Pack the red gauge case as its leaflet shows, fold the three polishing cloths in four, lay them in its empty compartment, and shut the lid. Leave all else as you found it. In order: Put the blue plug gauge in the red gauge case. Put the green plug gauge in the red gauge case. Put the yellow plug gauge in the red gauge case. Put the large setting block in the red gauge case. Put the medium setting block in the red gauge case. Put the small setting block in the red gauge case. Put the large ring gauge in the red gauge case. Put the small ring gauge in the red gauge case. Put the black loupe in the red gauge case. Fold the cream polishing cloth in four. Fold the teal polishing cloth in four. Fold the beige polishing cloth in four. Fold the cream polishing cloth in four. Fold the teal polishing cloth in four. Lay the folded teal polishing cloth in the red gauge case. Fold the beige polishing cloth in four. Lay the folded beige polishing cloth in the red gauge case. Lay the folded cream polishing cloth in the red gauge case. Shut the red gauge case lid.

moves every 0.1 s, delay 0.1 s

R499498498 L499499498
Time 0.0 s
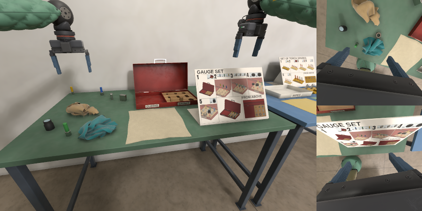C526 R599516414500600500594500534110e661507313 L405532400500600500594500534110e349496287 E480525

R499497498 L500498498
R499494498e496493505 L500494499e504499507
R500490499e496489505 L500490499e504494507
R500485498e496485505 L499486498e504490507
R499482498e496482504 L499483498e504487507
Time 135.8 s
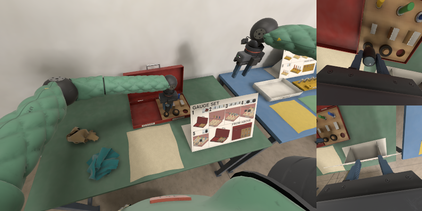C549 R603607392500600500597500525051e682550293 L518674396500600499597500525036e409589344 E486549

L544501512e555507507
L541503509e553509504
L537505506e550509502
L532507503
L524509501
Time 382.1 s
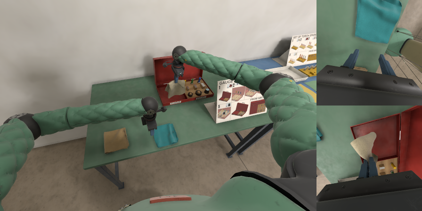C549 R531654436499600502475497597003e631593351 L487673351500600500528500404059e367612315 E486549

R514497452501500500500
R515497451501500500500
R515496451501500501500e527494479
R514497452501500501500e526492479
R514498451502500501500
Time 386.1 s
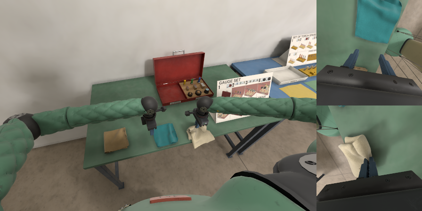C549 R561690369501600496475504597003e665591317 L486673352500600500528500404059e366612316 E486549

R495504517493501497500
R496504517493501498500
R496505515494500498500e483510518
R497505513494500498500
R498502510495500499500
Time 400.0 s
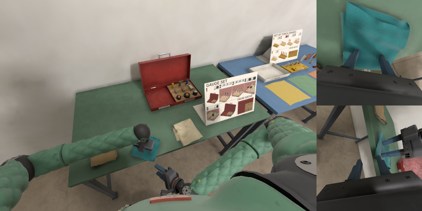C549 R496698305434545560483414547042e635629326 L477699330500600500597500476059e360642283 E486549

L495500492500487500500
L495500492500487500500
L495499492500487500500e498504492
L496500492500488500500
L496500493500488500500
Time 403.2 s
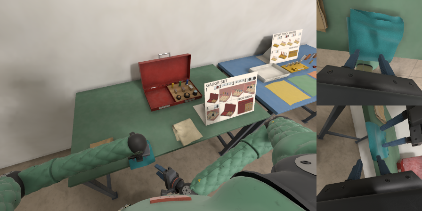C549 R496698305434545560483413547042e635629326 L471692317492599510598506517056e357645274 E486549

L496492492508513507500
L496494491507513507500
L495496490507513507500e496490510
L496499490508513507500e496490510
L496500491508513507500
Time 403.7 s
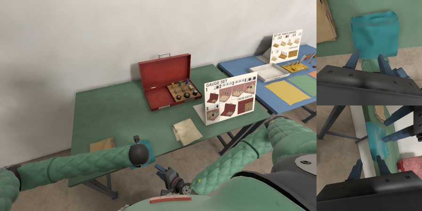C549 R496698305434545560483414547042e635629326 L469689313484595527598518494053e355641278 E486549

L497500490507513507497
L497499490507513507500
L497499490507513507500
L497500490507513507500
L498500490507513507500
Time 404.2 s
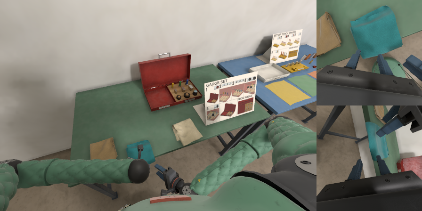C549 R496698305434545560483413547042e635629326 L468689308480588544591533474050e354638281 E486549

L498499490508513507500e498490510
L498499490508513507500e498490510
L498500491507513507497e498491509
L498501490507513507500e498492508
L497501491507513507500e498491509
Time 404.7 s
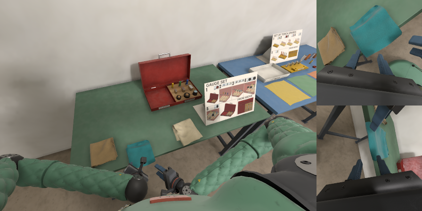C549 R496698305434545560483413547042e635629326 L467689304482578561577549459050e353634286 E486549

L497502492507513507500e497492507
L497504492507513507500e495497497
L497505492508513507500e491501487
L497505491508513507500e489503481
L497505491508513506497e488503480
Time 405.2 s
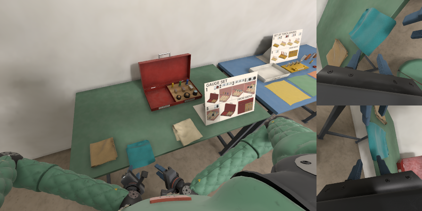C549 R496698305434545560483414547042e635629326 L466692300490566574558565450047e351634282 E486549

L497505492507513507500e487502479
L498505493507513507500e487501479
R499499500 L498505493508513507500e486499478
R499500501 L498506494508513507500e486499479
R497500502 L498506496507513506500e486497479
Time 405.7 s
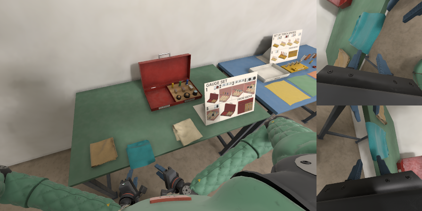C549 R496698305434545560483414547042e635629327 L465695297501554584536578449044e344635271 E486549

R496500504 L499506500507513506500e486496481
R494500507 L498506505506510505497e489494487
R492500509 L499505508505508504500e492495492
R492500511 L499503512503505503497e493496492
R492500512 L499502515501503501500e495496497
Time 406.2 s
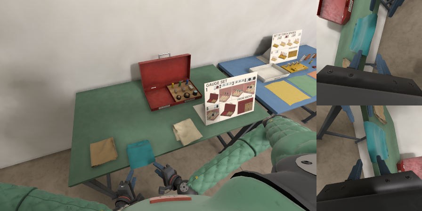C549 R493698309434545560483413547042e633629329 L464699299513546588518586452041e340634263 E486549

R491499513 L499500516e497494504
R490499513 L498499516e498493508
R491499513 L498498515e499493509
R493500510 L499499512
R495499507 L500499508
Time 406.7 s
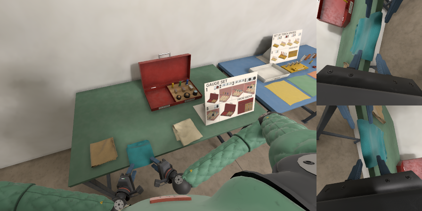C549 R488699316434545560483414547042e630628333 L464699308514546588517586453041e339631265 E486549

R497499503 L500499505
R499499501501501500500
hold
R500498499500500500500
hold
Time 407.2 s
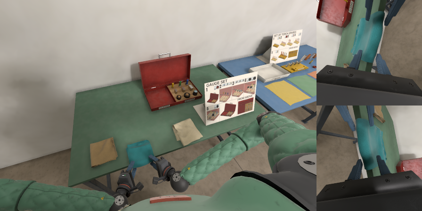C549 R487699318435545561484413547042e629629333 L464699310514546588517586452041e339631266 E486549

R500499500
R500500500 L500500500501500501500
R499501501 L499500501
R499501502 L499500502
R499500503 L499500504
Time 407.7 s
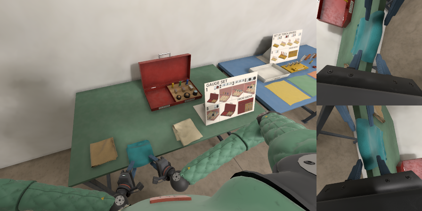C549 R486699319434545560484413547042e629629333 L463699310514545588516587453041e339631266 E486549

R499499503e497496506 L499500504
R499499503 L499499503
hold
hold
R500499499500500500497 L500499499500501500497
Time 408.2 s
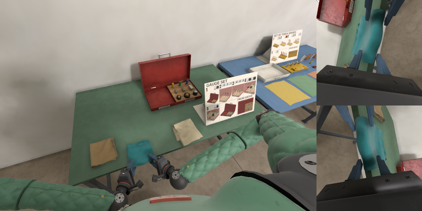C549 R486699320434545560484413547042e628628334 L463700312514545588516587453041e339630266 E486549

L500499499500501500497
R500499498500500500492 L500498499500500500492
R501498497500500500492 L501498497
R501498496500500500492 L501498496500500500492
R501498496 L501498496
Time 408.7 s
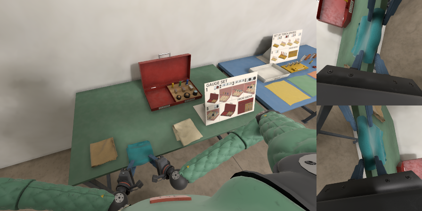C549 R486699320434545560484413547027e628628334 L463699312514545588516587453025e339630266 E486549

R501498496500500500492 L501498496501500500493
R501498497
L501499498
hold
R500499499500500500497 L500499498500500500497
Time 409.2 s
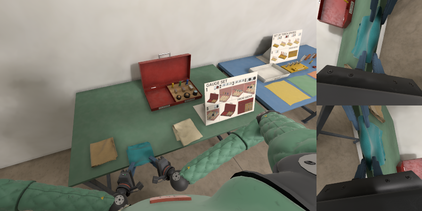C549 R487699319434546560483414547019e629628334 L464699311514545588516587453018e339631266 E486549

R500498498500500500509 L500498498500500500496
hold
L500499499500500500503
hold
hold
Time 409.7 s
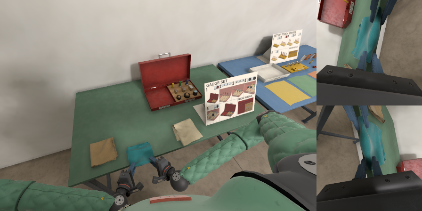C549 R487699318434546560484414548018e629628334 L464699310514545588516587453016e339631266 E486549

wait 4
R501499499
hold
R501500499
hold
hold
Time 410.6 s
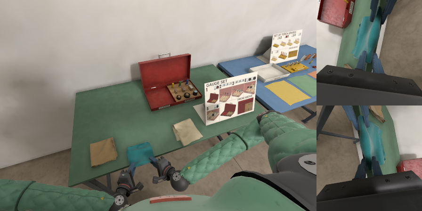C549 R487699318434546560483414548018e629628334 L464699310514545588516587453018e339631266 E486549

hold
R500499499500500500505 L500500499500500500505
R500500499500500500515 L500500499500500500515
R500501499 L500501498
R500501498501499500517 L500502498499499500516e501499505
R500502498 L500502498
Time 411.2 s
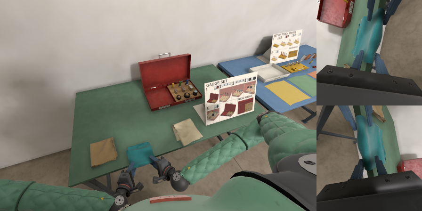C549 R487700318434545560483413547043e629628333 L464700310514545588516587453043e339631266 E486549

R500502499500500500509 L501502499500500500510
R500502499 L501503499
R500503499500500500507 L500503499500500500507
R500503500 L500503499
R500502500 L500503500
